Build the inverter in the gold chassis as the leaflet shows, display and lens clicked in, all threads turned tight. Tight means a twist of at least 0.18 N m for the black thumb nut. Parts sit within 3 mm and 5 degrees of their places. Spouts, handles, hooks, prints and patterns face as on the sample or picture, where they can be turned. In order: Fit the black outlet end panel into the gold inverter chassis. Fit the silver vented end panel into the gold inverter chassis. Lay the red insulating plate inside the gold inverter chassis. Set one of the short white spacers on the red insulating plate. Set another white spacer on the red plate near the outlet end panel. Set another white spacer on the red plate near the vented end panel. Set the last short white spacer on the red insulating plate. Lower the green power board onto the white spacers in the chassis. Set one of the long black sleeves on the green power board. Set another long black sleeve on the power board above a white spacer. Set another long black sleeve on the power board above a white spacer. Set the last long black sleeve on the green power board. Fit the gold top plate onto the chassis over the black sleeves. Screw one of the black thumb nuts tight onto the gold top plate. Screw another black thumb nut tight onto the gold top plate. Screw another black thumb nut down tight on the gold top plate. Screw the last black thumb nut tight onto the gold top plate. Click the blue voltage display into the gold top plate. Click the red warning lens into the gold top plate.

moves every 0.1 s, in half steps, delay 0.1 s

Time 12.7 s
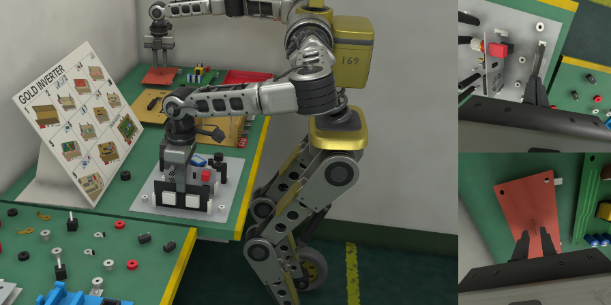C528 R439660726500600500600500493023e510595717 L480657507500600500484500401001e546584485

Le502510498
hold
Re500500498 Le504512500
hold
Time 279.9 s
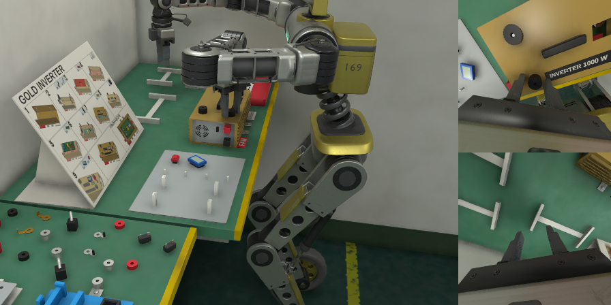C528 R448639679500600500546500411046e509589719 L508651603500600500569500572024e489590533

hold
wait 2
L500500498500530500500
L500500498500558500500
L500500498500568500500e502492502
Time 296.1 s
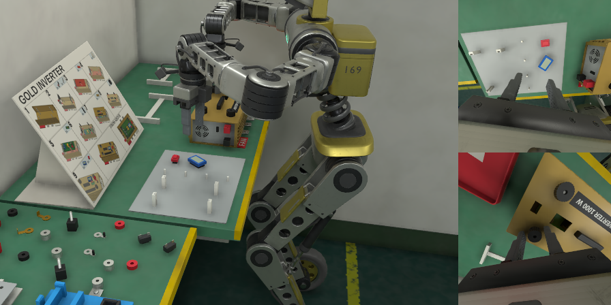C528 R493650648500600500573500431038e508598718 L483639552500600500546500589050e523590492

R500500500500388500500
R500500500500388500500
R500500500500390500500e500496500
R500500500500390500500
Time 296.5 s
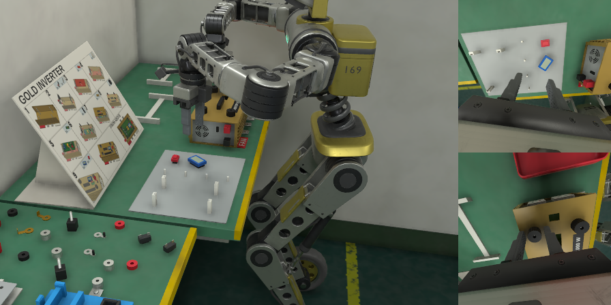C528 R494650648500600500598500519038e508598718 L483639552500600500546500589050e523589492

R500500500500388500500
R500502500500388500500
R500500500498388500500e502496502
R500500500498388500500
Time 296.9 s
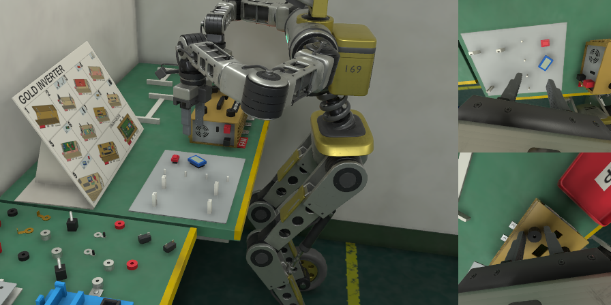C528 R493650648500600500561500580038e508598718 L483639552500600500546500589050e523589492

R500500500500390502500
R500500500500390502500
R500500500500388500500e500492502
R500500500500388500500
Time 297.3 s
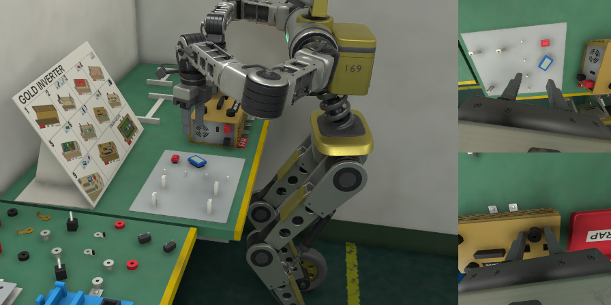C528 R494650648500600500482500598038e508597718 L483639552500600500546500589050e523589492

R500500500500388500500
R500500500500388500500
R498500500500396500500
R498500500500436500500
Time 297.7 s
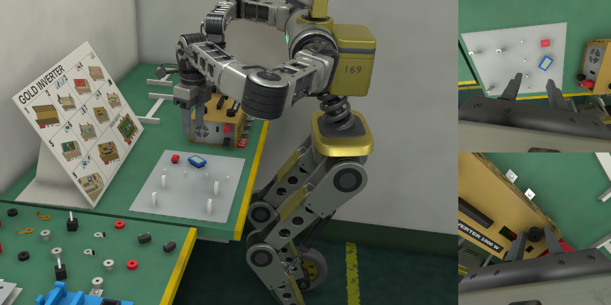C528 R494650648500600500415500553038e508597718 L483639552500600500546500589050e523589492

R500500500500478500500
R500500500500496500500
R500500500500500500462
hold
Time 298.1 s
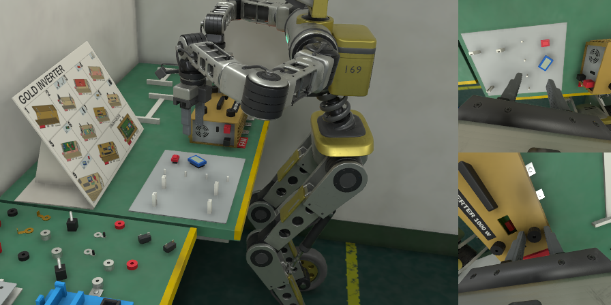C528 R493650648500600500406500535038e508597718 L483639552500600500546500589050e523589492

hold
hold
hold
hold
R500500500500546500500
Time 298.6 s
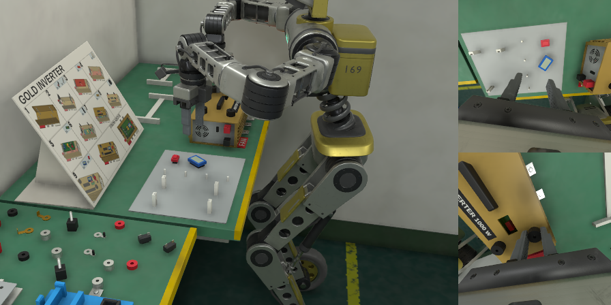C528 R493650647501600500407501536024e508598718 L484639552500600500546500589050e523590492

R500500500500592500500e500494500
R500500500500610500500
R500500500500612500500
R500500500500612500500
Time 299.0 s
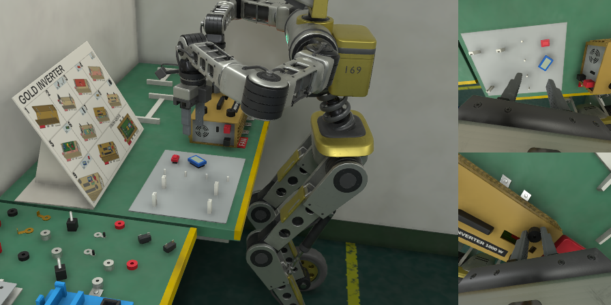C528 R493650647500600500456501590024e508597718 L483639552500600500546500589050e523590492

R500500500500612500500
R500500500500612500500
R500500500500610500500e500498500
R500500500500610500500
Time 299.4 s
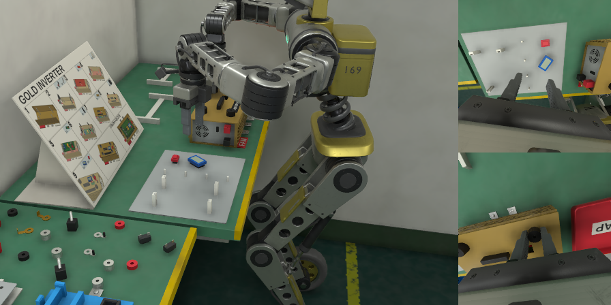C528 R493650648500600500537500593024e508598718 L483639552500600500546500589050e523590492

R500500500500612500500
R500500500500612498500
R500500500500612498500e500496502
R500498500500612498500
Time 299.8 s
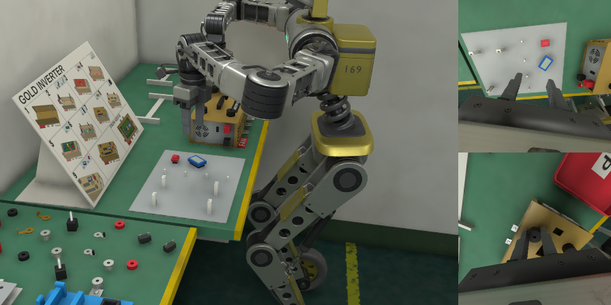C528 R493650648500600500594500534024e508598718 L484639552500600500546500589050e523590492

R500498500500612498500
R500498500500612498500
R500498500500612498500
R500498500500612498500e500498500
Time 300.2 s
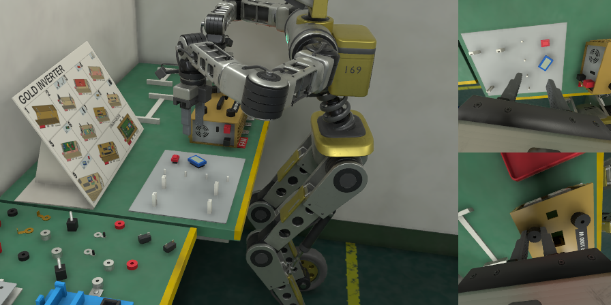C528 R493650648500600500588500453024e508598718 L483639552500600500546500589050e523590492

R500498500498612498500
R500498500498612500500
R500498500498612500500
R500498500498610500500e502496504
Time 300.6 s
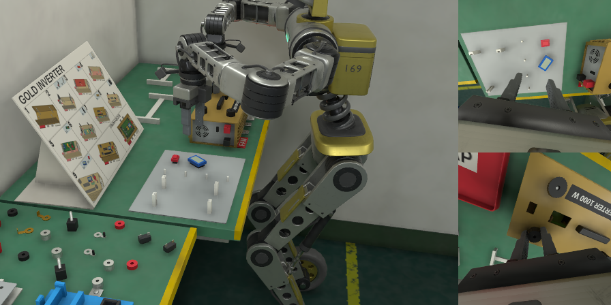C528 R494650648500600500524500403024e508599718 L483639552500600500546500589050e523589492

R500498500498610500500
R500498500498612500500
R500498500498612500500
R500498500498612500500
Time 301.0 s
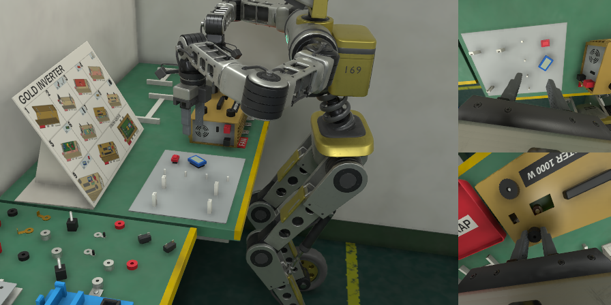C528 R494650648500600500445500417024e508599718 L483639552500600500546500589050e523590492

R500498500498612500500e502498500
R500498500500612500500
R500498500500604500513
R500498500500566500500
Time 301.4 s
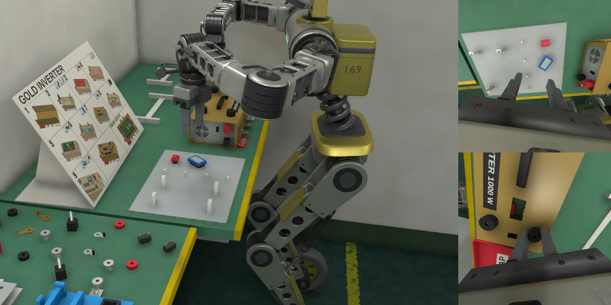C528 R493650647500600500401500490038e508599718 L483639552500600500546500589050e523589492

hold
hold
R500502500500492500500
R500500500500454500500
